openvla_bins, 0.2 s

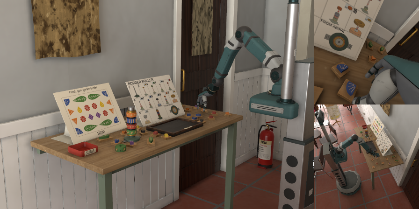R 296 25 2606, -15 98 16, -44 -21 88, 36, tips 15 12 124, 15 81 125, 6 44 74. Base. Camera 674, 0 -97 -23

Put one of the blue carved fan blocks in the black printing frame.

128 128 129 128 128 128 94 128 128 128 128 128 128 128 128 128 128 128 128
